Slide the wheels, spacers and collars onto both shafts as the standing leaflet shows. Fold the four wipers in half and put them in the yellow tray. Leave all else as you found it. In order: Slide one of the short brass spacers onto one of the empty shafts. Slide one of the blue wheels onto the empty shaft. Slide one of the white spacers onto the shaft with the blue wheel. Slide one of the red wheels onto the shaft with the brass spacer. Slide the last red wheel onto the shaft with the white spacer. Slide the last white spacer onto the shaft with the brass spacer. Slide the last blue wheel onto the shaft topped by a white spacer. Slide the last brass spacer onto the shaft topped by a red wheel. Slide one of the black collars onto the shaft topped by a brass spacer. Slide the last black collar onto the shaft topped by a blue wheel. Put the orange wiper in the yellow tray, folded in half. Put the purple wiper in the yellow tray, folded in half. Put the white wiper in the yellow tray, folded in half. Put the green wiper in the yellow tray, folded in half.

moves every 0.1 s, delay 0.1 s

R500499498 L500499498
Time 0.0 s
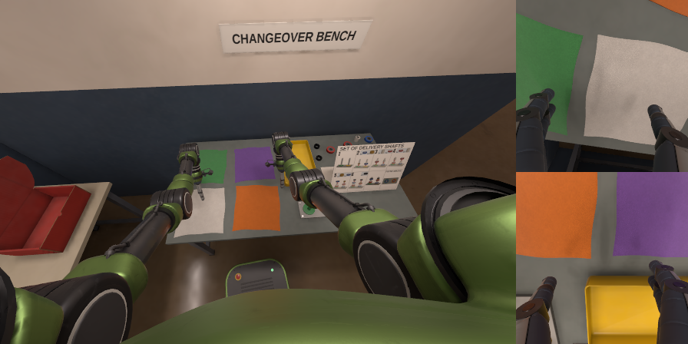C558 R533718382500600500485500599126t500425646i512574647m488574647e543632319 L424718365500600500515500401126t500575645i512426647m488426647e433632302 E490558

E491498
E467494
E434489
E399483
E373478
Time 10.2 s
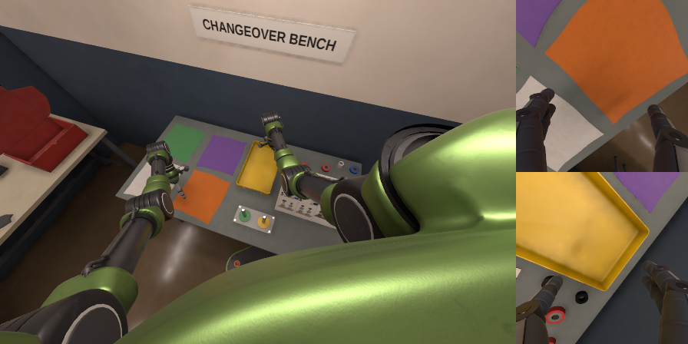C563 R524712400497596529463472588113t500434646i512565647m488565647e537643315 L398717347500600500536500407126t500575645i512426647m488426647e420630288 E478562

R543499493499496496500t500505500
R543499494499497496500t500505500i500496500m500496500
R542499494499497496500t500504500i500496500m500496500
R542499494499497496500t500504500i500496500m500496500
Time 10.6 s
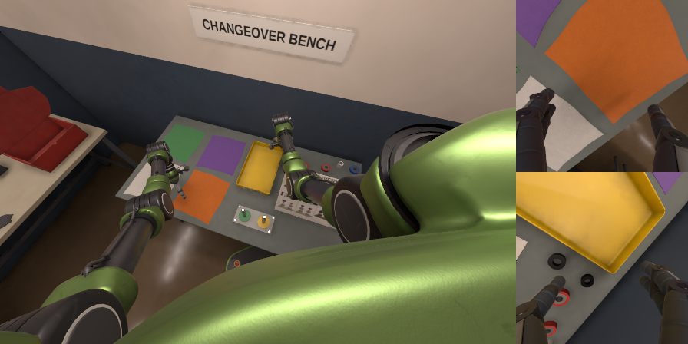C563 R540712398500596528457474587103t500440646i512560647m488560647e543646311 L398717348500600500536500407126t500575645i512426647m488426647e420630288 E478562

R542499493499496496500t500505500i500496500m500496500
R542499493499496497500i500496500m500496500
R543499494499496497500t500505500i500496500m500496500
R543499494499497497500t500505500i500496500m500496500
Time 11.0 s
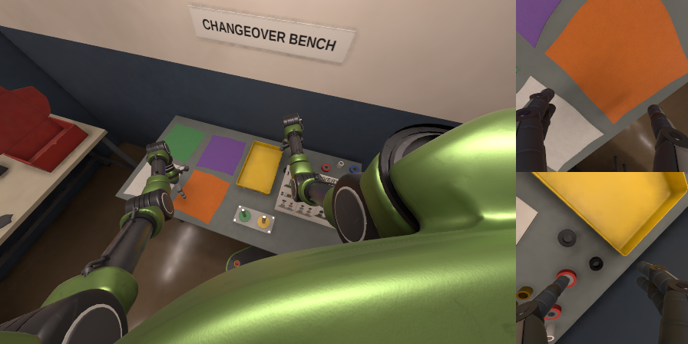C563 R553712396502596527453477585095t500444646i512556647m488556647e546647309 L398717348500600500536500407126t500575645i512426647m488426647e420630288 E478562

R542499494499497496500t500505500i500496500m500496500
R541499494499497496500t500505500i500496500m500496500
R535499494499497496500t500503500i500495500m500495500
R528499495t500502500i500498500m500498500
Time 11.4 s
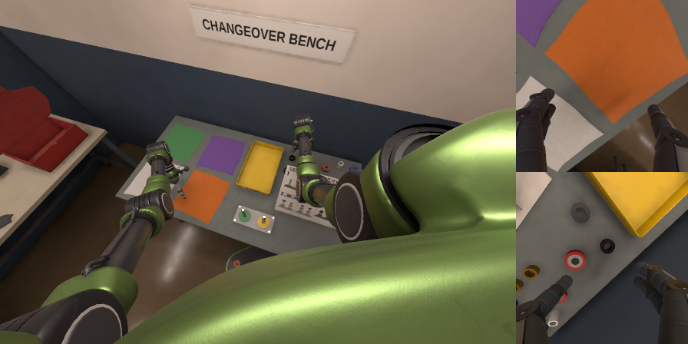C563 R569712394505597526448480583084t500450646i512551647m488551647e551647308 L397717348500600500536500407126t500575645i512426647m488426647e420630288 E478562

R516499496t500509500i500493500m500493500
R508499498500499499500t500501500i500498500m500498500
Rt500505500i500495500m500495500
Rt500496500i500501500m500501500
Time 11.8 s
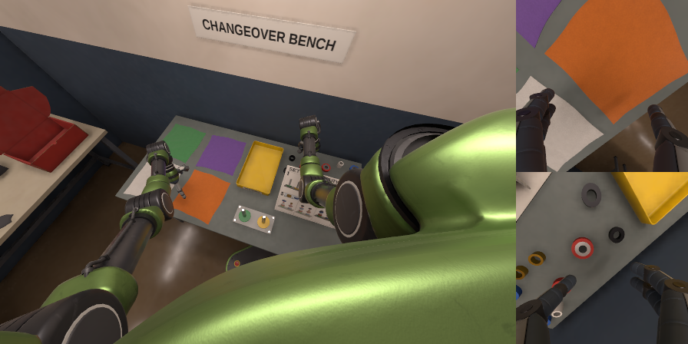C563 R574712393506597525446482582075t500455646i512547647m488547647e552647308 L397717348500600500536500407126t500575645i512426647m488426647e420630288 E478562

hold
hold
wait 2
R500498497
hold
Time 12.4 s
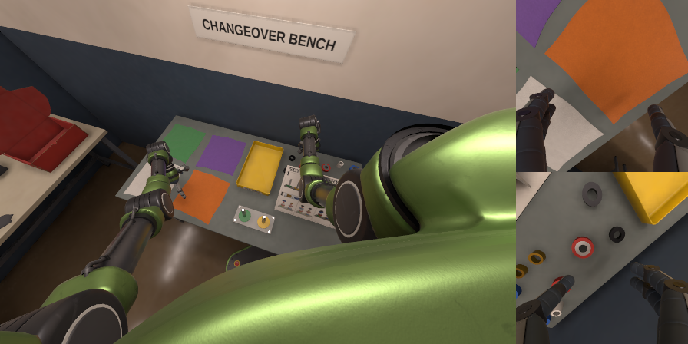C563 R575712393506597525446482582078t500452646i512547647m488547647e552647308 L397717348500600500536500407126t500575645i512426647m488426647e420630288 E478562

hold
hold
hold
R506500496499500500500
R514502492498500500500
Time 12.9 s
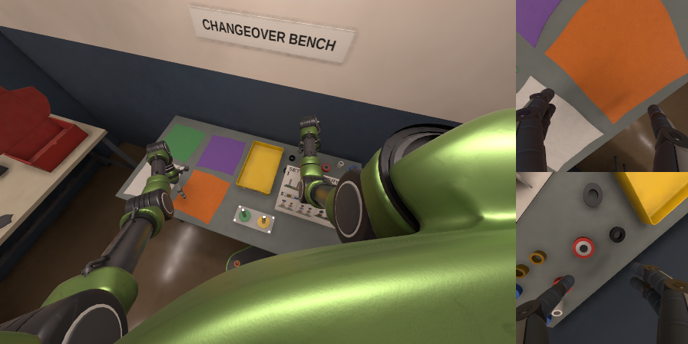C563 R575712393506597525446482582078t500452646i512547647m488547647e552648307 L398717348500600500536500407126t500575645i512426647m488426647e420630288 E478562

R525504487497500500500
R534507483496499501500t500499500
R539508480495499501500
R541509479495499500500
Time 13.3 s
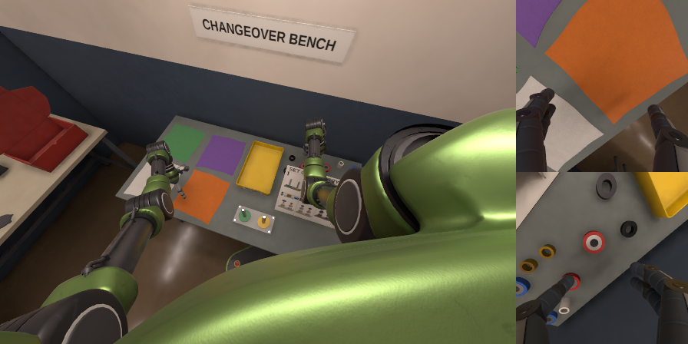C563 R585714388505598521446485583079t500451646i512547647m488547647e555648306 L398717348500600500536500407126t500575645i512426647m488426647e420630288 E478562

R541508479495499500500
R541509479495499500500i500501500m500501500
R541508479495499500500
R541508479495499500500
